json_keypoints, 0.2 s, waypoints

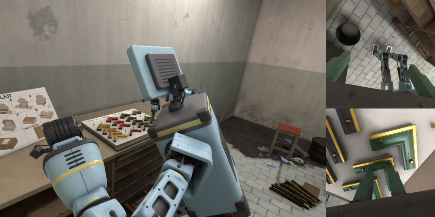R 334 -510 912, 2 -1 -100, 25 -97 1, 27. L 369 384 1042, 1 -26 -97, 0 -97 26, 110. Base. Camera 64 816 1486, 14 -93 -34, -98 -19 11
{"right": {"points": [332.4, -509.7, 1031.9, 328.3, -487.8, 911.7, 340.1, -532.8, 912.1]}, "left": {"points": [368.5, 414.7, 1158.2, 369.4, 320.8, 1059.3, 369.5, 446.3, 1025.5]}, "base": [0.0, 0.0, 0.000]}

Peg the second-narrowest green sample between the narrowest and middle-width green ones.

{"right": {"points": [332.9, -509.4, 1018.4, 327.2, -488.3, 898.0, 339.2, -533.8, 898.7]}, "left": {"points": [370.0, 412.6, 1158.7, 370.7, 318.9, 1059.6, 370.7, 444.5, 1026.0]}, "base": [0.1, 0.0, 0.000]}
